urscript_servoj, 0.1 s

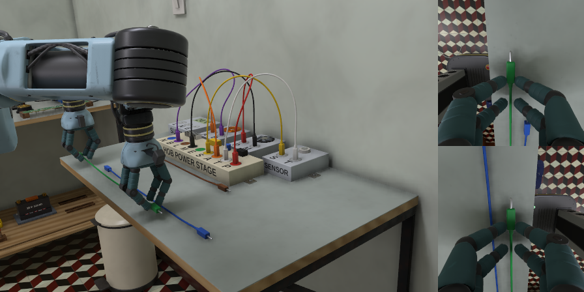R joints 93 60 -112 135 -103 77 77, 326 -186 833, 0 -2 -100, -100 0 0, 10, tips 19 -13 131, 19 13 131, -19 13 131, -19 -12 131. L joints 94 72 -113 137 -104 77 67, 326 235 834, 0 2 -100, 100 0 0, 10, tips 18 12 131, 19 -14 131, -19 -13 131, -19 12 131. Torso joints 649. Base. Camera -4 -941 1199, 54 78 -30, 81 -58 -7
servoj([1.6281, 1.0445, -1.9510, 2.3645, -1.7985, 1.3416, 1.3461]) # right
rq_move(232) # right
set_thumb([0.019, -0.013, 0.131]) # right
set_index([0.019, 0.013, 0.131]) # right
set_middle([-0.019, 0.013, 0.131]) # right
set_ring([-0.019, -0.012, 0.131]) # right
servoj([1.6449, 1.2500, -1.9732, 2.3904, -1.8159, 1.3496, 1.1647]) # left
rq_move(233) # left
set_thumb([0.018, 0.012, 0.131]) # left
set_index([0.019, -0.014, 0.131]) # left
set_middle([-0.019, -0.013, 0.131]) # left
set_ring([-0.019, 0.012, 0.131]) # left
set_torso([0.649])
set_base([0.000, 0.000, 0.0000])

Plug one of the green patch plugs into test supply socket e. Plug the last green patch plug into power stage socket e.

servoj([1.7113, 0.8492, -1.9459, 2.2861, -1.7089, 1.5032, 1.4407]) # right
rq_move(236) # right
set_thumb([0.019, -0.012, 0.131]) # right
set_middle([-0.019, 0.012, 0.131]) # right
servoj([1.7096, 1.0815, -1.9564, 2.3391, -1.7708, 1.5267, 1.2673]) # left
rq_move(238) # left
set_index([0.019, -0.012, 0.131]) # left
set_middle([-0.019, -0.012, 0.131]) # left
set_torso([0.645])
set_base([0.000, 0.000, -0.0002])
